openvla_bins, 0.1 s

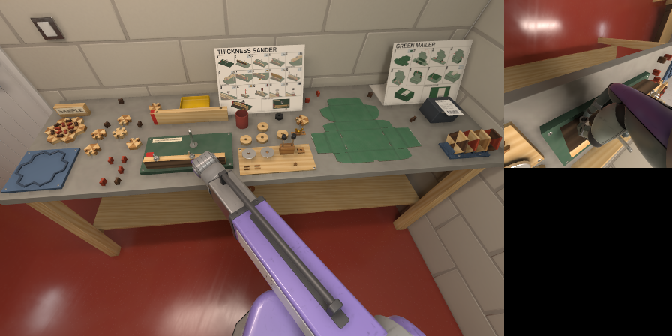R -155 -14 936, 32 -33 89, -78 44 44, 0, tips 17 33 122, 16 61 122, 7 32 72, -8 28 65, -17 31 57. Base. Camera 780, 0 -60 -80

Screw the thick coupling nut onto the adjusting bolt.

128 128 128 131 149 112 0 127 127 128 128 129 128 128 129 130 128 129 128 129 128 129 128 128 128
